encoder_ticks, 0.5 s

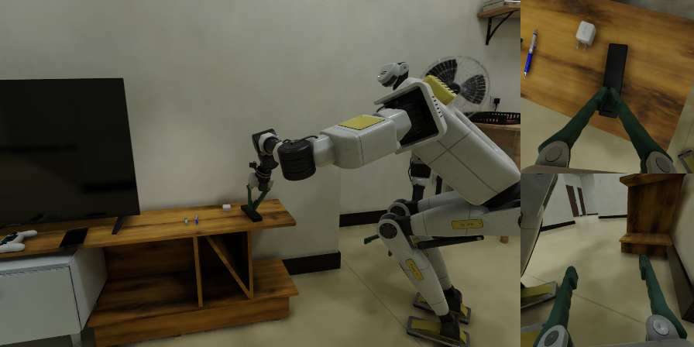R joints 51 37 -95 64 36 50 -152, 311 -137 223, 32 94 -12, 95 -31 8, 124. L joints 112 52 -66 100 -74 -27 -89, 739 352 520, 40 -8 -91, -56 -81 -18, 0. Torso joints 66. Camera -11 1404 988, 54 -81 -24, -83 -55 -3
2624,2469,968,2772,2463,2613,321,124,3318,2636,1300,3182,1206,1743,1030,0,66

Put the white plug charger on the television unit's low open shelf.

2624,2469,968,2773,2463,2612,321,124,3335,2622,1328,3046,1258,1848,868,40,66
